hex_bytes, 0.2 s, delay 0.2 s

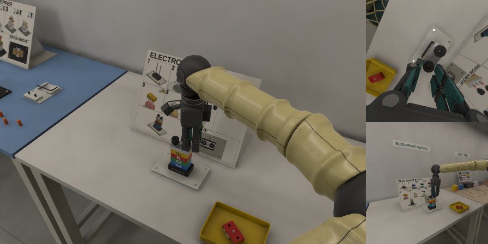R 29 600 629, 0 100 0, 19 0 98, 30. Base. Camera 744, 0 64 77, 100 -1 0

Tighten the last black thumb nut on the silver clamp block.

7F58287FE7FE806571FF3800800800
